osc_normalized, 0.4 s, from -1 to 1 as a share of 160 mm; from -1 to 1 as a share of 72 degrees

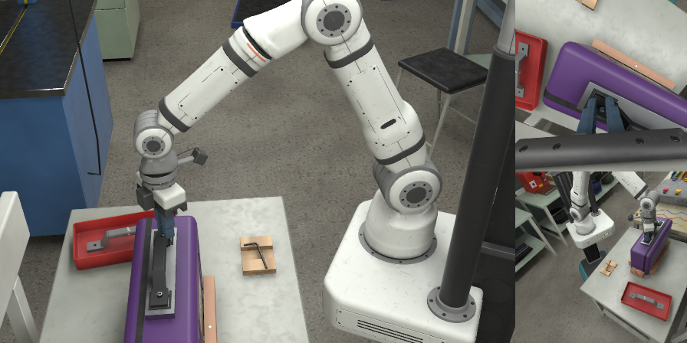R 479 244 973, 0 0 -100, -87 50 0, 13. Base. Camera -68 1035 1793, 32 -74 -59, -92 -39 -2

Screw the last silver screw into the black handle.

[0.030, 0.002, -0.002, 0.000, 0.000, 0.632, 0.77, 0.000, 0.000, 0.000]
